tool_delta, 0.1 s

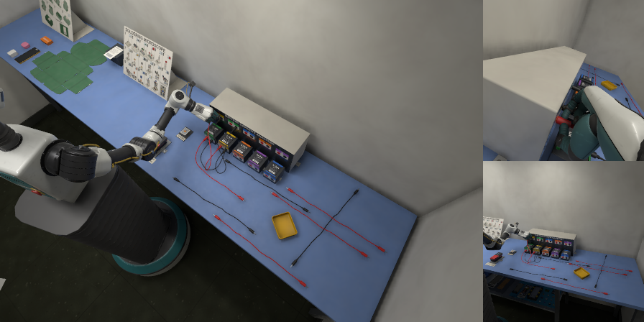R -167 1082 872, 42 89 17, 80 -28 -53, 0, tips 15 35 106, 18 56 110, 7 45 63, -10 43 56, -22 42 51. Base. Camera 1207, -2 87 49, 100 3 0

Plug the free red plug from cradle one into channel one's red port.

R501499498500509499499t505519485i506474479m500500500r500500500l500500500 B500500501
